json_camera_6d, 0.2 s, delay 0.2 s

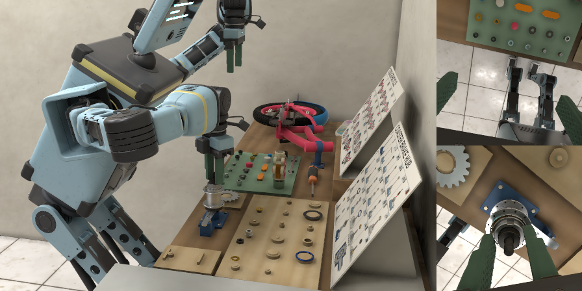R -10 83 1331, 1 95 33, 58 26 -77, 32. L 53 -260 1644, 1 95 32, -25 31 -92, 110. Base. Camera 627, -1 -95 -32
{"right": {"position": [-0.010, 0.083, 1.331], "rotation": [0.817, -0.193, 0.543, 0.577, 0.262, -0.774], "gripper": 0.032}, "left": {"position": [0.053, -0.260, 1.644], "rotation": [0.969, 0.071, -0.237, -0.247, 0.308, -0.919], "gripper": 0.110}, "base": [0.000, 0.000, 0.000]}

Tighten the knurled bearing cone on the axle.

{"right": {"position": [-0.010, 0.083, 1.331], "rotation": [0.817, -0.193, 0.544, 0.577, 0.262, -0.774], "gripper": 0.000}, "left": {"position": [0.053, -0.260, 1.644], "rotation": [0.969, 0.071, -0.237, -0.247, 0.308, -0.919], "gripper": 0.110}, "base": [0.000, 0.000, 0.000]}
